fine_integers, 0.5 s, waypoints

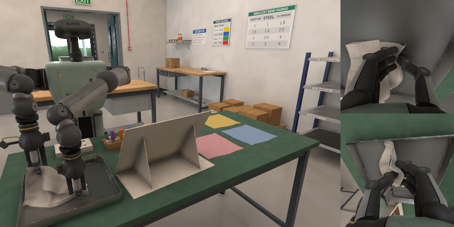R 559 -172 109, 17 4 -98, -97 -14 -17, 0, tips 0 -6 143, 23 5 144, 0 11 147, -23 5 145. L 622 -47 22, -7 -1 -100, 99 13 -7, 0, tips 0 7 143, 23 -7 145, 0 -10 146, -23 -7 145. Base. Camera 1372 21 537, -88 36 -30, 38 92 0
55852,-17246,10908,-22688,19592,-1610,0,0,-588,14336,2303,455,14438,0,1143,14711,-2303,503,14455,62191,-4677,2244,-20409,-23231,798,0,0,720,14283,2303,-735,14504,0,-1046,14620,-2303,-696,14506,0,0,0

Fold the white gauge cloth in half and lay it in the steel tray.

55865,-17249,10899,-22687,19591,-1609,0,0,36,14047,2303,408,14416,0,439,14469,-2303,495,14519,62145,-4653,2771,-20519,-23335,516,0,0,177,14077,2303,-627,14493,0,-553,14426,-2303,-475,14476,-4,-2,0
